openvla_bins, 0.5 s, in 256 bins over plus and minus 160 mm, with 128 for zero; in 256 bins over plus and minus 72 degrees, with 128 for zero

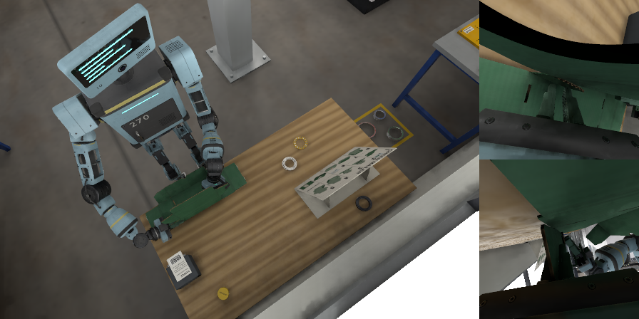R -299 312 1396, 82 -35 45, -52 -78 34, 2. L -141 199 1434, -9 82 56, -78 29 -56, 13. Base. Camera 1435, -7 -37 -93

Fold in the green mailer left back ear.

128 128 128 128 128 128 0 127 66 96 141 146 120 31 128 128 128
